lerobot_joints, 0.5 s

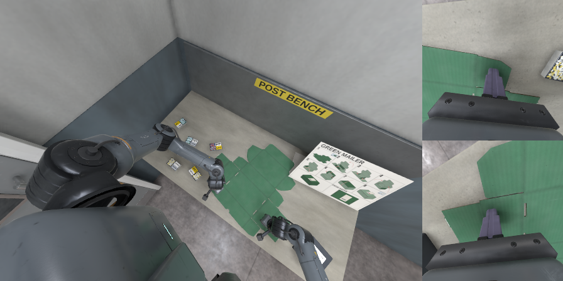R joints 35 39 -80 81 -53 -34 115, 359 -237 15, 0 -1 -100, -2 100 -1, 0. L joints 31 27 -84 87 -56 -49 131, 274 97 15, 0 0 -100, 0 100 0, 0. Torso joints 632. Base. Camera 199 45 941, 26 30 -92, 76 -65 0
{"right_j1.pos": 35.2, "right_j2.pos": 39.3, "right_j3.pos": -79.8, "right_j4.pos": 81.1, "right_j5.pos": -53.0, "right_j6.pos": -34.4, "right_j7.pos": 115.0, "right_grip.pos": 0, "left_j1.pos": 30.5, "left_j2.pos": 26.8, "left_j3.pos": -84.0, "left_j4.pos": 87.2, "left_j5.pos": -55.8, "left_j6.pos": -48.6, "left_j7.pos": 131.5, "left_grip.pos": 0, "t1.pos": 631.9, "forward.pos": 0.0, "left.pos": 0.0, "turn_left.pos": 0.0}

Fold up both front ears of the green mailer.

{"right_j1.pos": 30.8, "right_j2.pos": 40.1, "right_j3.pos": -80.8, "right_j4.pos": 87.5, "right_j5.pos": -50.1, "right_j6.pos": -39.7, "right_j7.pos": 118.6, "right_grip.pos": 1, "left_j1.pos": 28.2, "left_j2.pos": 32.2, "left_j3.pos": -87.8, "left_j4.pos": 93.1, "left_j5.pos": -50.3, "left_j6.pos": -50.1, "left_j7.pos": 130.1, "left_grip.pos": 1, "t1.pos": 630.9, "forward.pos": 0.1, "left.pos": -0.1, "turn_left.pos": 0.0}
